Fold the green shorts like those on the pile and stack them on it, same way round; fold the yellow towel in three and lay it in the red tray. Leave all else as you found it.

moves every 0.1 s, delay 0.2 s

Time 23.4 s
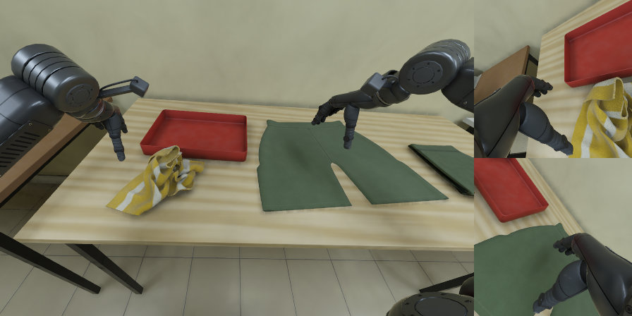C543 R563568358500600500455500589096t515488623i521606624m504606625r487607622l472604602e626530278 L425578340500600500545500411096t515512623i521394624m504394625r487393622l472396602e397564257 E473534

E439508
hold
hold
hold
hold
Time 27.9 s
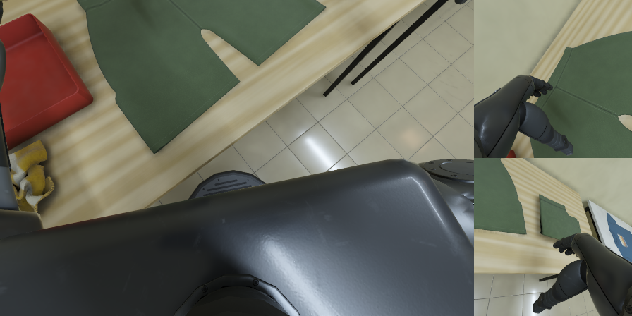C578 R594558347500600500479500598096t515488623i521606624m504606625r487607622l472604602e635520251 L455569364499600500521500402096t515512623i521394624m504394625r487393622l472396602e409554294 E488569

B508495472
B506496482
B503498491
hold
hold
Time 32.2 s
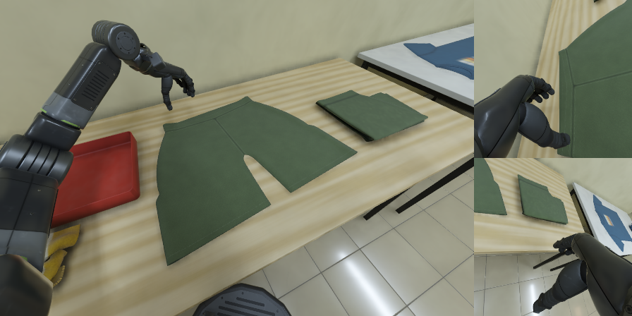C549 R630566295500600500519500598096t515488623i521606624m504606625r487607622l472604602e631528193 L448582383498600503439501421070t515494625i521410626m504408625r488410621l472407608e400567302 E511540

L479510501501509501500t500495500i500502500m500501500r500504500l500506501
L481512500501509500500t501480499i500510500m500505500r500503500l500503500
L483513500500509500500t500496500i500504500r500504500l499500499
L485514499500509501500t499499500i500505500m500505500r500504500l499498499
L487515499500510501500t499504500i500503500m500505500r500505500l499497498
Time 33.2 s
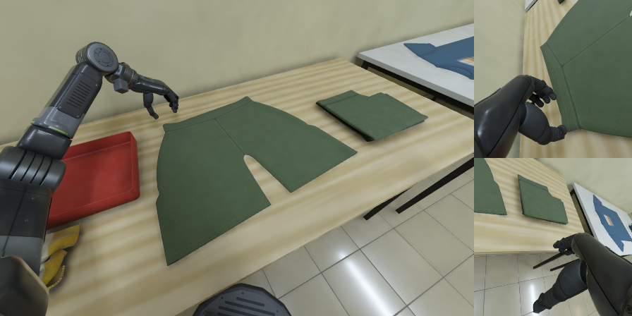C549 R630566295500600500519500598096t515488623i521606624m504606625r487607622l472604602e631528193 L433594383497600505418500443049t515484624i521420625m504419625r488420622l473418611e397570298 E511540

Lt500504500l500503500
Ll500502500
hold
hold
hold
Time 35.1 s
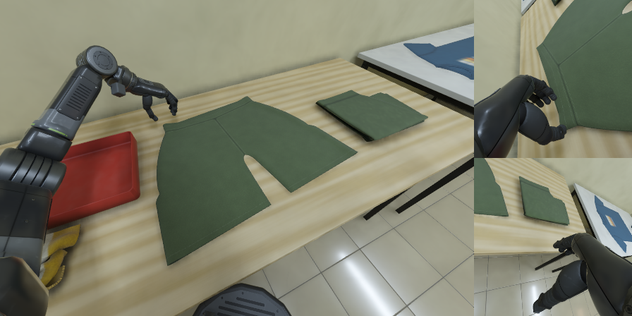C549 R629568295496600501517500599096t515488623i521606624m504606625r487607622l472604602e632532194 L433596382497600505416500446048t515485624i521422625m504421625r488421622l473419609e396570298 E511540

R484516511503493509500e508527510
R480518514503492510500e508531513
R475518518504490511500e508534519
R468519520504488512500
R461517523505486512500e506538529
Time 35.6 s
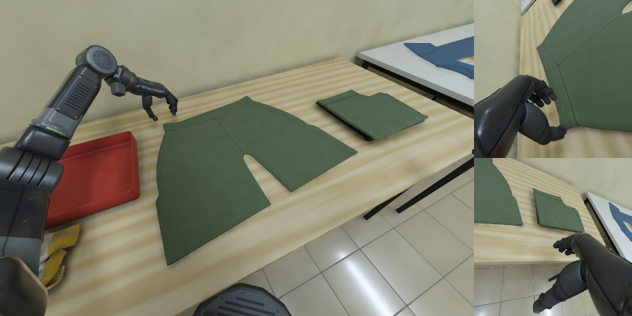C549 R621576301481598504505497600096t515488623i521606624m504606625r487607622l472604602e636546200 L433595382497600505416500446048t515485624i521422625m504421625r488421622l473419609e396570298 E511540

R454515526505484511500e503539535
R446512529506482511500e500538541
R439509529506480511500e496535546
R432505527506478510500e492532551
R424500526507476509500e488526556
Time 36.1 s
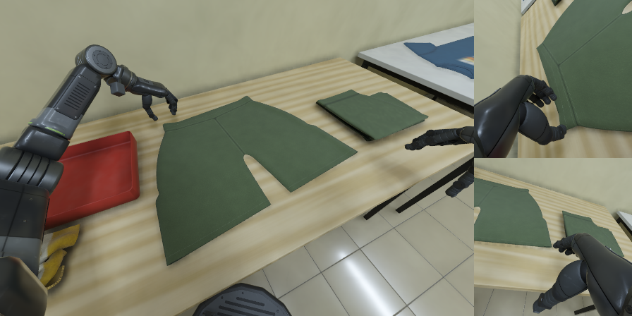C549 R600583313463593504482489598096t515488623i521606624m504606625r487607622l472604602e637561213 L432595382497600505416500446048t515485624i521422625m504421625r488421622l473419609e396570298 E511540

R417496522508475507500e484521559
R413491518509475506500e479515561
R409487512509474505500e474509562
R408484505509473503500e469502563
R408484497509472501500e464495562
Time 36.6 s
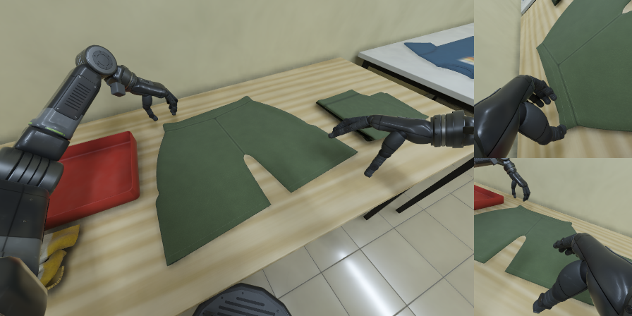C549 R562583324450586495447474581096t515488623i521606624m504606625r487607622l472604602e630574241 L433596382497600505416500446048t515485624i521422625m504421625r488421622l473419609e396570297 E511540

R410485489510472499500e461489558
R412486482510472497500e458483554
R416488475510473496500e455479550
R422491470510474495500e453476544
R429495466511475494500e452474537
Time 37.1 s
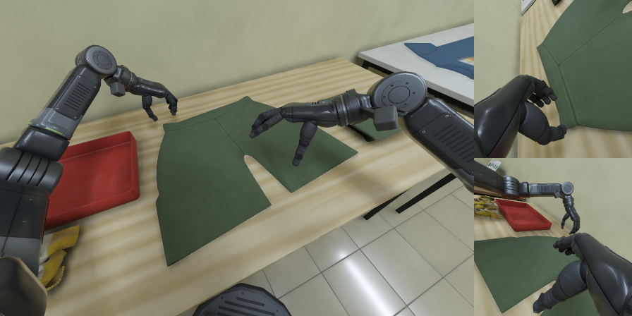C549 R516577321455588484416464541096t515488623i521606624m504606625r487607622l472604602e612570271 L433596382497600505416500446048t515485624i521422625m504421625r488421622l473419609e396570297 E511540

R436499464511477493500e452472531
R444503462510478492500e454471525
R451507462509479492500e453472521
R458509464509481492500e455473516
R465512466509483492500e458475511
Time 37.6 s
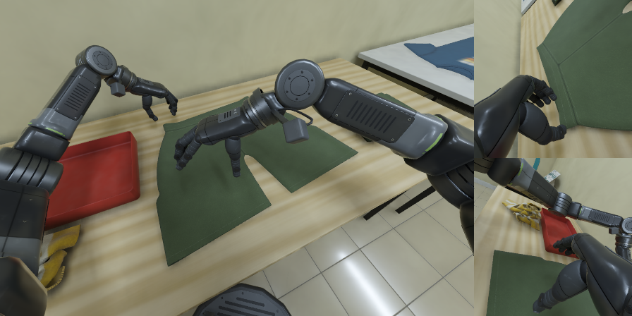C549 R482576305473595485404472496096t515488623i521606624m504606625r487607622l472604602e588556290 L433596382497600505416500446048t515485624i521422625m504421625r488421622l473419609e396570297 E511540

R472513469508485492500e462476507
R478513472507486492500e464480505
R482512476506488493500e468484503
R487511480505490494500e473487501
R491509484504492495500e479489500
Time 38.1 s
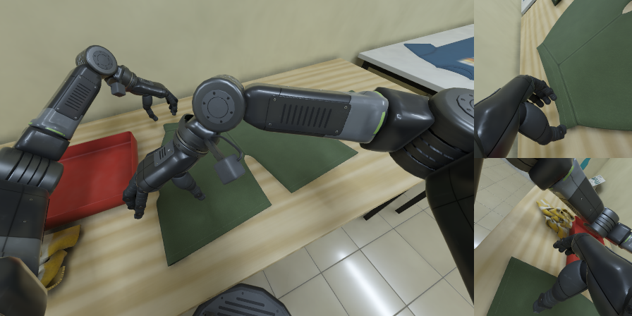C549 R464583288493600494408491462096t515488623i521606624m504606625r487607622l472604602e565542295 L433596382497600505416500446048t515485624i521422625m504421625r488421622l473419609e396570297 E511540

R494507488503495496500e483493500
R496505492503496498500e488496500
R498502496e493498500
Re497499500
hold
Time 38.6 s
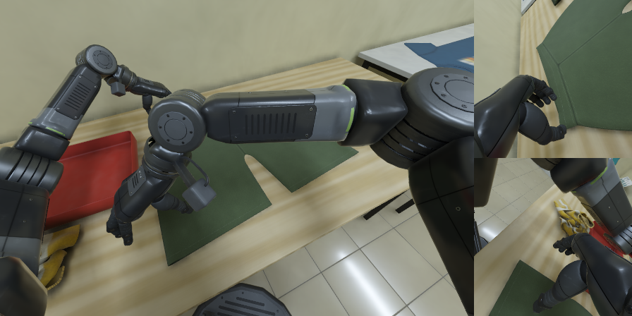C549 R461587282500600500412500452096t515488623i521606624m504606625r487607622l472604602e558538295 L433596382497600505416500446048t515485624i521422625m504421625r488421622l473419609e397570297 E511540

hold
hold
hold
R502498498
hold
hold
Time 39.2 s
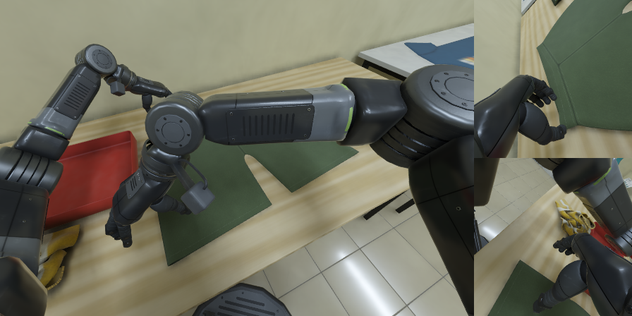C549 R460587282500600500413500452096t515488623i521606624m504606625r487607622l472604602e558538294 L433595382497600505416500446048t515485624i521422625m504421625r488421622l473419609e396569297 E511540

hold
Rm500499500
R501500498t500502501i500498501m500497500r500498500l500498501
R501502498t500508502i500496501m500498500
R501504499t500502501i500498501m500498500l500499501 L501499499r500501500l500501500
R501506499t500506502i500496501m500498500r500497500l500498501
R501506499t500515503i500491502m500494500r500494500l500496502 L501500499
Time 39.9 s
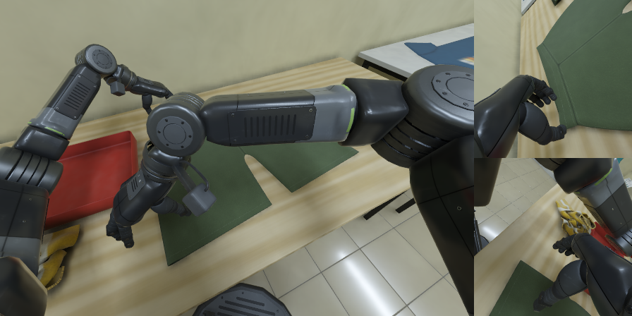C549 R461588281500600500412500452096t515492624i521603625m504604625r488605622l472602603e558538294 L433595382497600505416500446048t515485624i521422625m504421625r488421622l473419609e396569297 E511540

R501507499t500502500i500496500m500495500r500496500l500499501 L501501499499500500500
R501507499t500505501i500497501m500498500r500495500l500498501 L501501498t500499500
R501507499t500517501i500491501m500495501 L502501499i500501500m500501500
R501507498t500498499i500498499m500495500r500496500l500497501 L501502499
R501507498t500495498i500501499r500496500 L501503499
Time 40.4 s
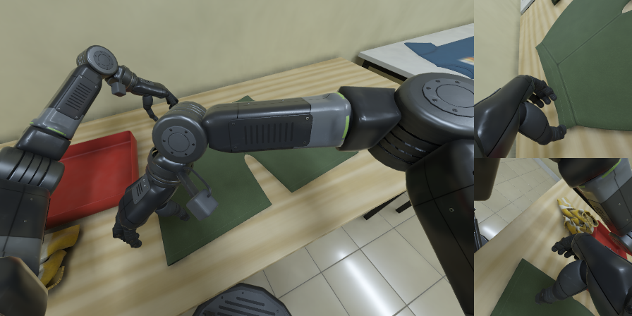C549 R461592282500600500412500452084t515499626i521597626m504599625r488599622l472597606e558540295 L433596382497600504416500446048t515485624i521422625m504421625r488421622l473420609e397570297 E511540

R501507499t500489497i500504498m500496499r500495500l500497501 L501503498r500501500
R500507499t500497498i500498499m500496500r500496500 L501502499
R500507499t500502499i500497499m500495500r500495500l499499500 L501503499
R501507499t500505500i500495500 L501503499499500499500
R501507499t500506500i500494500m500495500r500495500l499499500 L501504498l500501500
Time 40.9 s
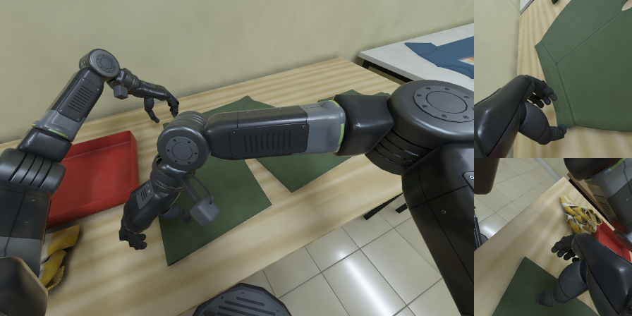C549 R461596281500600500413500452078t515499624i521593625m504592625r488592622l473590609e558542295 L433598382497600504416500446047t515484624i521422625m504422625r488422622l473420609e397571297 E511540

R501507499t500506500 L501504499t500499500i500501500m500501500
R501507499t500512500i500494500m500497500r500495500l499499499 L501504499
R501508499t501526498i500487500m500493499l499501499 L501504499
R501508499t500503500i500495500m500495500r500496500l499502499 L501504499r500501500
R501508499t500502500i500497500m500498500r500496500l499501498e499512501 L500505499
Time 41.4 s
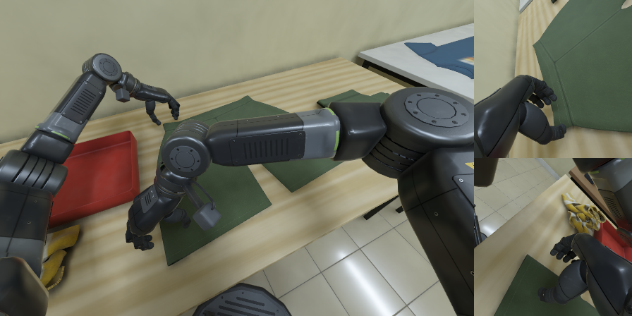C549 R461600281500600500413500452060t515510624i521585625m504586625r488586622l473584611e558545295 L434601382498600503416500446045t515484624i521423625m504423625r488422622l473420609e397572297 E511540

R501507499t499493501i500501500m500499501r500498500l499505498e499515501 L500505499
R501507499t500501500i500498500m500500501r500496500l500499498e499516500 L501505499
R501507499t501510499i500494500m500497500r500496500l500496499e499514500 L501504499l500501500
R501508499t500501500i500498500m500496500l500496500 L501505498499500500500
R501508499t500507499i500496499m500496499r500497500l500497500 L500506498
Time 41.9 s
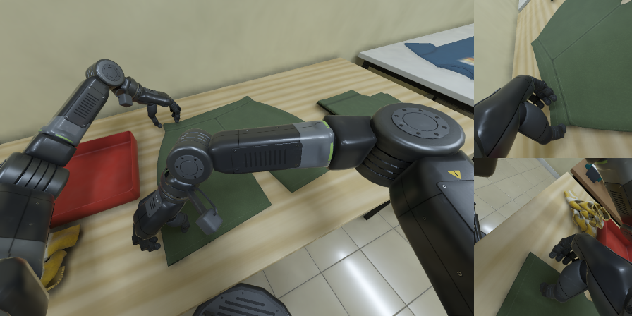C549 R461605282500600500413500452046t515518624i521577625m504581626r488580622l473583609e558552296 L434605382498600503416500446045t515483624i521423625m504423625r488423622l473421609e397573297 E511540

R500508499500500500500t499495501i500501500m500497500 L501506499
R500508499t500497500l500498500e498512500 L501507499
R501508498e498513500 L501507499
R501506499e499510500 L500506499
R501504499e499507499 L501504499
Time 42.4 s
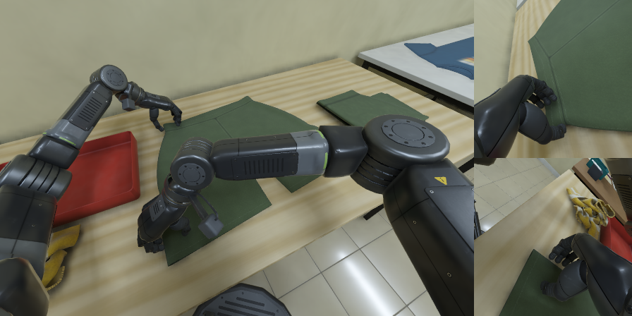C549 R461609282500600500413500452043t515518624i521576625m504577625r488577622l472579609e558555296 L434608382498600502416499446045t515483624i521423625m504423625r488423622l473421609e397574297 E511540

R501502499e499509499 L501502498
hold
hold
R500499499
hold
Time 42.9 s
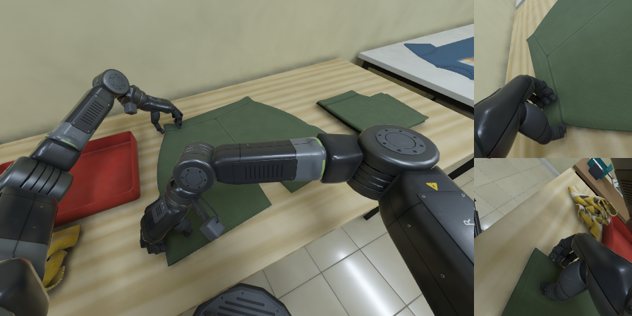C549 R461611282500600500412500452044t515517624i521576625m504577625r488577622l472579609e558559296 L434611382498600502416500446045t515483624i521423625m504423625r488423622l473421609e397576296 E511540

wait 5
R501500499 L502499499
R501501499 L502501499
R501502499 L502502499
L502502499
R501502499 L502503499
R501503499 L502503499500500500500
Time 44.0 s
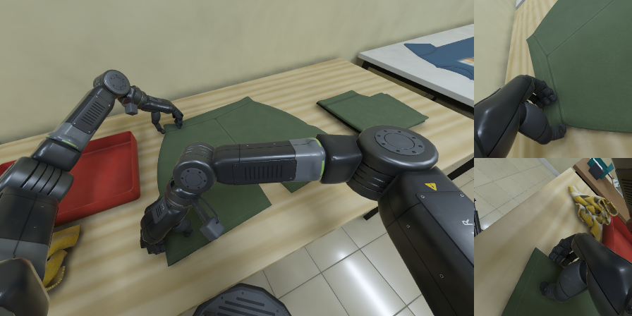C549 R461612282500600500412500452044t515517624i521576625m504577625r488577622l472579609e558560296 L434611382498600502416500446045t515483624i521424625m504424625r488423622l473421609e398576296 E511540

L501503498
Rt500500501
hold
Li501499500
hold
Rt500503500i500498500m500498500r500498500l500498500 L501503499t500498500i501501500m500501500r500502500l500502500
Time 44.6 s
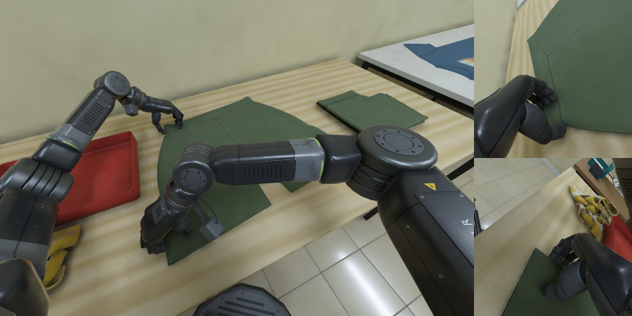C549 R461612282500600500412500452044t515517625i521576625m504577625r488577622l472579609e558560296 L434611382499600503416501446044t515483624i520424625m504424625r488423622l473421609e397576296 E511540

R502503500t501511498i500495499m500497499r500494500l500494500 L502503499t500489499i500505500m500502500r500506500l500506500
Rt502523495i500489498m500494498l500494500 Lt502475494i500512498m500506499
R503503500t504537488i499482496m500490497r500495500l500495500 L502502499t503462487i500520496m500510498r500505500l500505500
R502502500t505539484i499480494m500488497r500496500l500496500 L502502499t504463484i500523494m500512497r500505500l500505500
R502500500t504526488i500484495m500490498r500495500l500495500 L502501500t502478490m500510498r500506500l500506500
R502499500t502509497i500490498m500493500r500493500l500493500 L502501500t501494498i499511497r500507500l500507500
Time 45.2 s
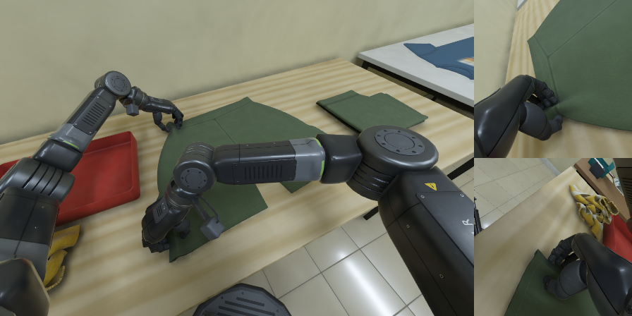C549 R461612282500600500412500452018t515535621i521566623m504571624r488571622l472573609e558560296 L435612382499600503416501446015t517462620i521434624m504430624r488429622l473427609e398576296 E511540

R503499500t500500502i500492499m500498501r500494500l500494500 L503501500t500501502i499508499m500504501r500506500l500506500
R503500500t500497503i500494499r500495500l500495500 L503501500t499504503i499506499r500505500l500505500
R504500500t499494504i500496500m500501501r500498500l500498500 L503501500t499506504i500503500m500501501r500502500l500502500
Rt499489505i500500501m500502502r500501500l500501500 L502501500t499510505i500499501m500499501r500499500l500499500
R503500500t499485505i500503501m500502502r500503500l501503500 L502501500t499513505i500496502m500497502r500497500l500496500
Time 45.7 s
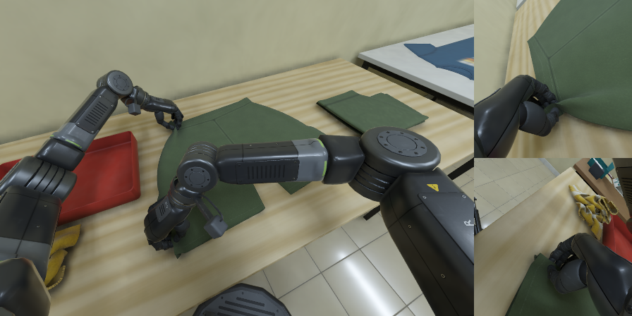C549 R462612283500600500412500452000t516547618i521561624m504562623r488563622l472565609e560561296 L436612383499600503416500446001t517455619i521440624m504438624r488438622l472436609e399576297 E511540

R503500501t499488504i500502501m500501501r500501500l501501500 L503501500t499509503i500497501m500499501r500499500l500499500
R504500501t500497501i500500501r500495500l500495500 L503501501t499500501i500498501r500505500l500505500
R504501501t501507499i500495499m500498500 Lt500491498i500502500m500502500
R503501501t502520493i499488496m500495498 L502502500t502481494i500507498m500504499
R503501501t504530485i499482492m500491496 L503501500t503472487i500513495m500508497r500503500l500502500
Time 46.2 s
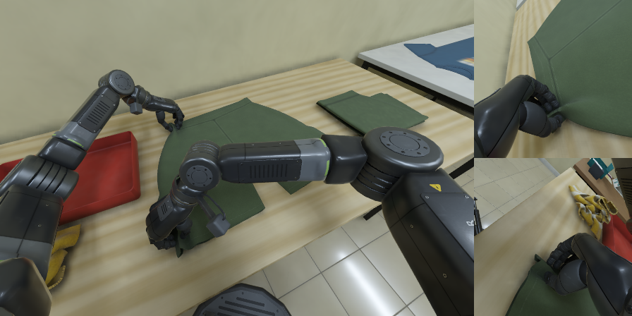C549 R463612283500600500412500452011t515537623i521562626m504564625r488561622l472563609e561561296 L437611384499600502416500446012t515466624i521440624m504438625r488439622l472437609e400576298 E511540

R503500501t505532481i499481491m500490495r500498500l500498500 L503501500t504468482i499518492m500510496l500502500
R503500501 L503501500t504469482
R503500500i500480491 L503501501t504469482i499519492
R503500500i500479491m501490496r500499500 L503501501t505469481i500521491m501508496r500501500l500501500
R503500501t505529482i500478491l501499500 L503501501m501509497r500502500l500502500
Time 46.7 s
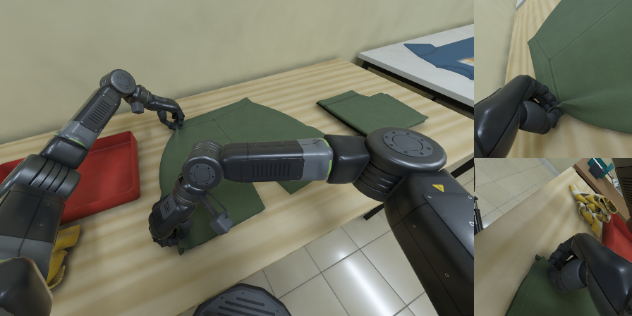C549 R464612284500600500413500452000t515546620i519560624m504560624r488558622l472559609e562561296 L438611384499600502416500446000t516456621i520441624m504443623r488443622l472441609e400576298 E511540

R503500501r500499500 L503501500t505469481i499522491
Rr500499500 Lr500502500
Ri503477490m501490496r500498500l500499500 Li500523490m500509496l500501500
Rt506529482 L501501500t505469481i503524490r500502500l500501500
hold
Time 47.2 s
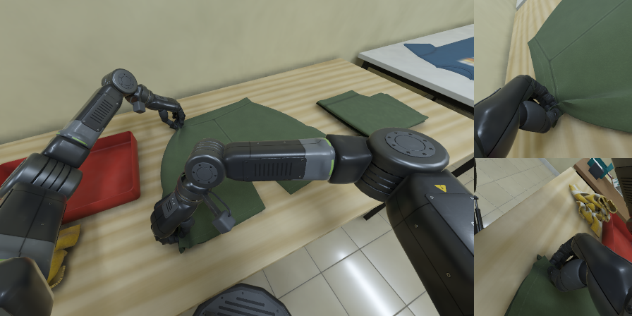C549 R465612285500600500413500452000t514547620i517560625m504559624r488556622l473558609e562561296 L438611385498600502416500446000t515454621i516440625m504445624r488445622l472444609e401576299 E511540

Ri498477490l500499500 Ll500501500
Rt504529482m500490496 Lt504469480i499525489l500501500
Lm501507497
Rr500499500 Ll500501500
Ri495477490m500491496l500499500 Lm501507497r500501500
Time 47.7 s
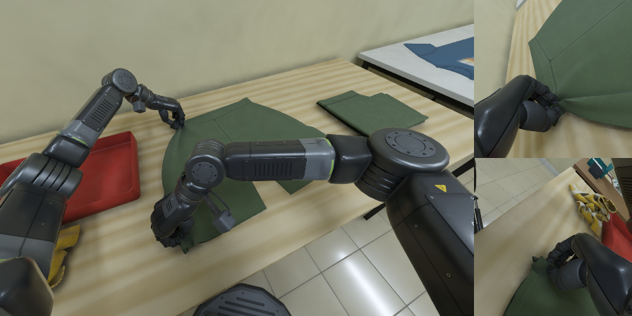C549 R465612285500600500412499452000t518548620i524559625m505558624r488555622l472557609e562561296 L438611385499600503416500446000t519453621i522440625m503447623r488447622l472445609e401576299 E511540

Rt503529482 Lt502469480
Ri496476490
Ri500475489r500499500 Li496526489
Rt505530481m501491496l500499500
Ri500474488
Lt502468480m501507496l500501500
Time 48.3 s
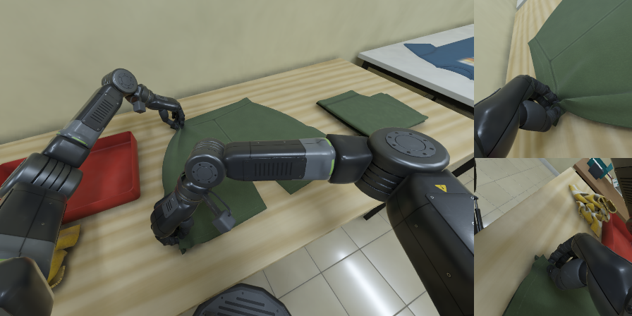C549 R465612285499600500412499452000t517548620i520561626m504556624r488554622l472555609e562561296 L438611385499600503416500446000t519453621i524440626m504448623r488448622l472446609e401576299 E511540

R502498499r500499500 L501501499r500501500
R502495500 L501499499
R504488501 L501496499m500508496
R506481501 L502492499
R508475502 L503488500
R509472503 L503485500i495527488
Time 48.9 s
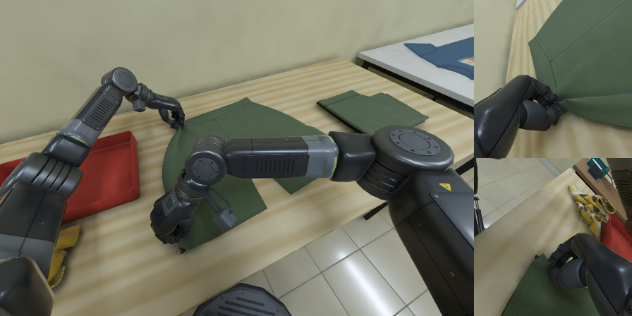C549 R466609285500600500413500452000t517548621i520561626m504556624r488553622l472555609e563560295 L439610385498600502416500446000t519452621i524440626m504448623r488449622l472447609e401576299 E511540

R510471504e506483500 L504485500
R510472505 L504486501
R511474506 L504487501
R512475506 L504487501l500501500
R514476506499500501500 L505488501499500502500
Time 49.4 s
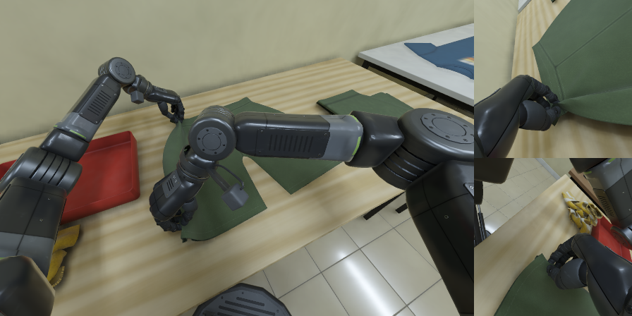C549 R471594288500600500413500452000t517548621i520561626m504556624r488553622l472555609e568551295 L440603385498600502416500446000t519452621i524440626m503449623r488449622l472447609e402573301 E511540

R515476507499500502500 L506489502499500503500
R516478508498500503500 L507489502499500503500
R517478509498500503500 L507489502498500503500
R518479509498500503500e515496496 L507489503498499503500
R519479509498500503500 L507490503498499503500
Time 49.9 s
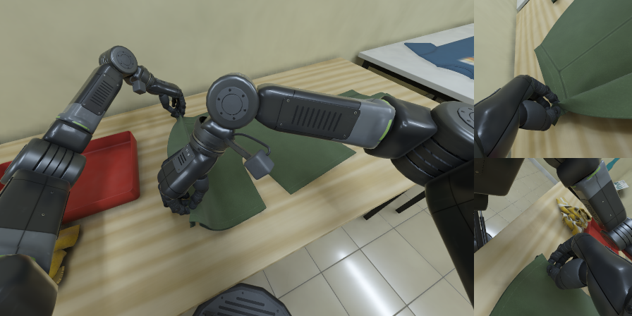C549 R477584291497600498413496452000t517548621i520561626m504556624r488553622l472555609e573549294 L442599386495600501416496446000t519452621i524440626m503449623r488449622l472448609e405570303 E511540

R520479510499500503500 L508490503499500503500
R521480510499500503500 L509491503498500503500
R522481512498500503500 L509491504498500503500
R523482512498500503500 L510491504499500503500
R522484511498500502500 L509493503499500503500
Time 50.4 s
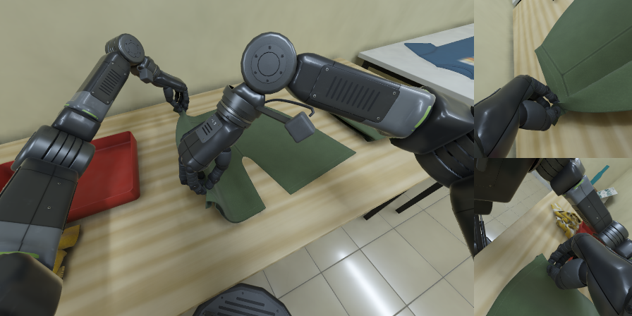C549 R486574297491600495413490452000t517548621i520561626m504556624r488553622l472555609e581548292 L446595389490599497417490446000t519452621i523440626m503449623r488449622l472448609e410566307 E511540

R520486509499500502500 L508493503499500503500
R514490507 L506495502499500502500
R510494504500500501500 L504496501
R505497502 L502498499500500501500
hold
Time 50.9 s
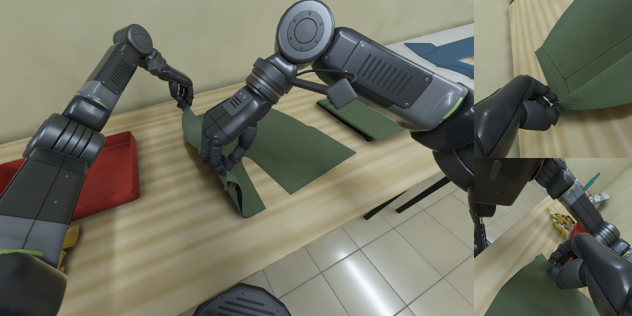C549 R495568302487599493413486452000t517548621i520561626m504556624r488553622l472555609e586548290 L449592391486599495417485446000t519452621i523440626m503449623r488449622l472448609e417562310 E511540

hold
hold
R501499498
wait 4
B501499500
B505494500
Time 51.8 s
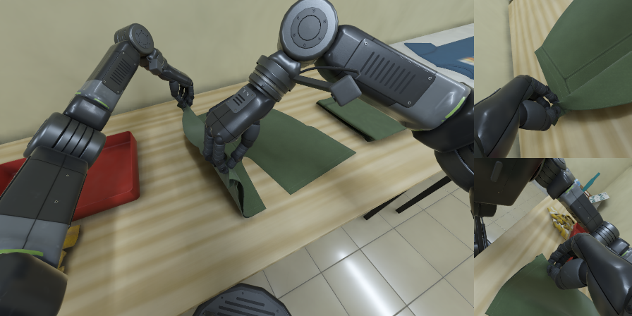C549 R496567303487599493413486452000t517548621i520561626m504556624r488553622l472555609e587548290 L449592391485599495417485446000t519452621i523440626m503449623r488449622l472448609e417561311 E511540

R501499499500500501500 B513486500
B522475500
B531466500
L504499501 B536459500
B540455500
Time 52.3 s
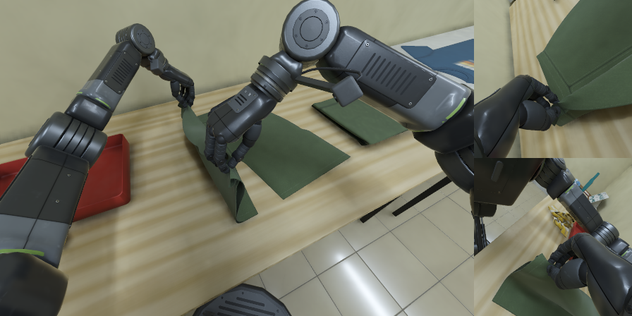C549 R497567303487599493413485452000t517548621i520561626m504556624r488553622l472555609e589549290 L450592391486599495417485446000t519452621i523440626m503449623r488449622l472448609e419561312 E512540

B540455500
B539457500
B535461500
B529467500
B521477500
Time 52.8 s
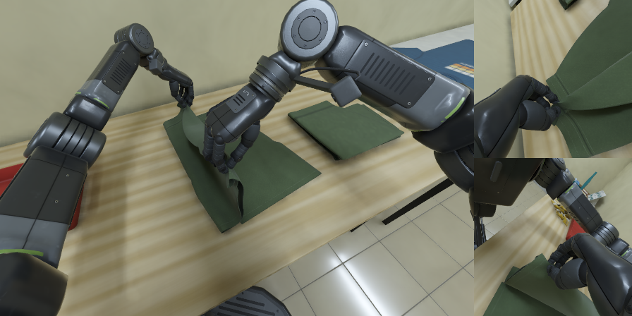C549 R496567303487599493413485452000t517548621i520561626m504556624r488553622l472555609e584549288 L449592391485599495417485446000t519452621i523440626m503449623r488449622l472448609e414561309 E511540

B512487500
hold
hold
hold
hold
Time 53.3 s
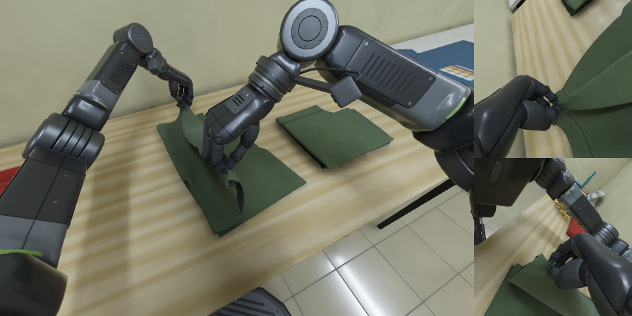C549 R495567302487599493413485452000t517548621i520561626m504556624r488553622l472555609e586549289 L449592390485599495417485446000t519452621i523440626m503449623r488449622l472448609e416561310 E511540

hold
R503499500
hold
hold
hold
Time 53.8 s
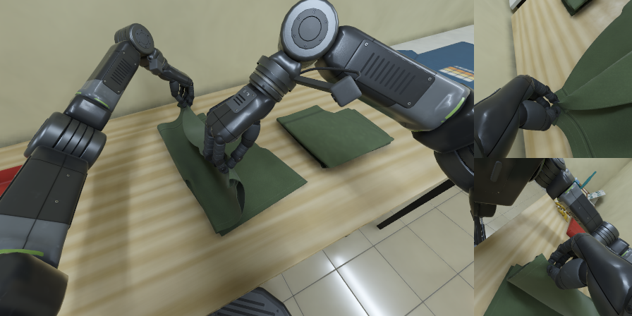C549 R496567303487599493413485452000t517548621i520561626m504556624r488553622l472555609e587549289 L449592391485599495417485446000t519452621i523440626m503449623r488449622l472448609e417561311 E511540

hold
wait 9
R503500500
R506501502500500501500 L501499499
R512503505499500502500 L502499499500500501500
R517506507498500503500 L504500500500500502500
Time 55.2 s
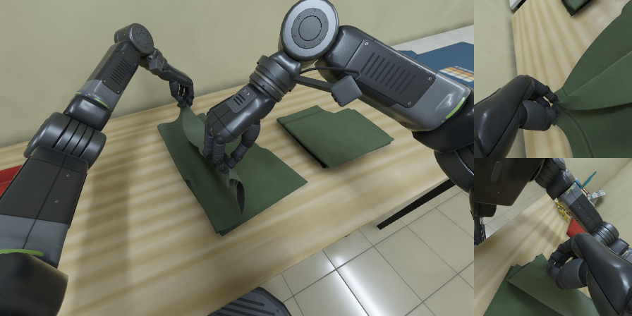C549 R496567303487599493413485452000t517548621i520561626m504556624r488553622l472555609e587549290 L449592391485599495417485446000t519452621i523440626m503449623r488449622l472448609e417561311 E511540

R521508510498500504500 L504501500500500503500
R523510511498500504500 L504502500500500503500
R523511512498500504500 L504502500500500503500
R523513511498500504500 L504502500
R522513511498500504500 L504503500500499502500
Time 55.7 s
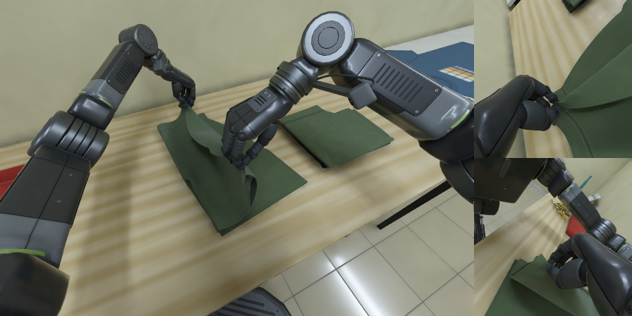C549 R504571307482598490414479453000t517548621i520561626m504556624r488553622l472555609e592555287 L450593391482598494418482446000t519452621i523440626m503449623r488449622l472448609e419561311 E511540

R522514510498500504500e510511493 L504503500500499503500
R520514509498499503500 L505504500500500503500
R520515509498500503500 L504503500500500503500
R519516509498500504500 L503504500500500503500
R518516509498500504500 L504504500
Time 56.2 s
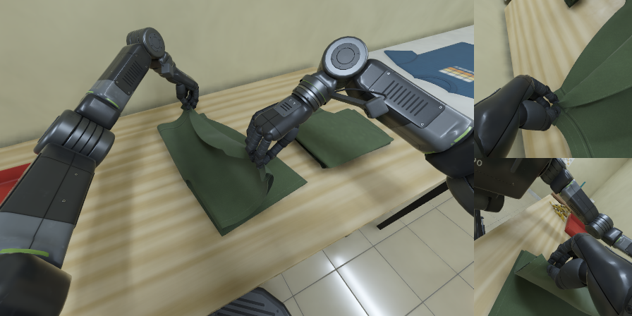C549 R514578313475596486416472454000t517548621i520561626m504556624r488553622l472555609e598561284 L452596392478597494419478446000t519452621i524440626m503449623r488449622l472448609e421561312 E511540

R517516508498500504500 L504505500500500502500
R516517507499500503500 L504506500500500502500
R516518507499500503500 L503506500500500502500
R516520507499500502500 L503506499501500502500
R515521507499500502500 L503507499501500502500
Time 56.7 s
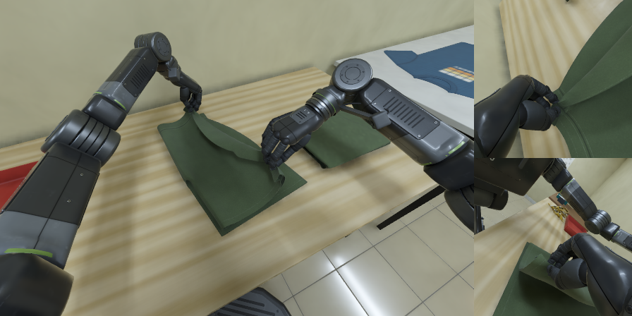C549 R522587318469593483418464455000t517548621i520561626m504556624r488553622l472555609e600568281 L453599393474596493420475446000t519452621i524440626m503449623r488449622l472448609e424562313 E511540

R514522506499500502500e500509498 L504508499500500502500
R514522506499500503500e499509498 L504509500500500502500
R513523506498500503500e498509499 L504508500500500502500
R511521505 L503507499501499502500
R509519503499500501500 L502507499
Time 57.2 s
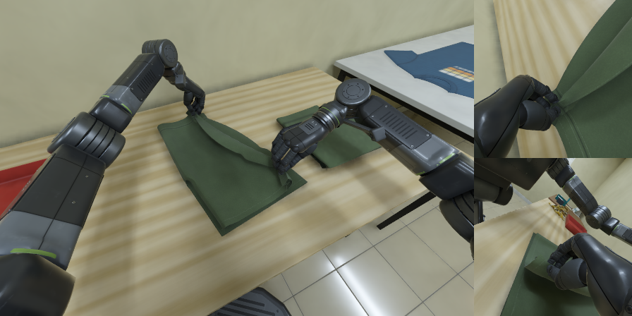C549 R529598322465592481420460456000t517548621i520561626m504556624r488553622l472555609e601573279 L455603393471596494421472446000t519452621i524440626m503449623r488449622l472448609e425563313 E511540

R506513502500500501500 L501505499500500501500
R504508500500500501500 L501503499
R502503500
hold
R501499499
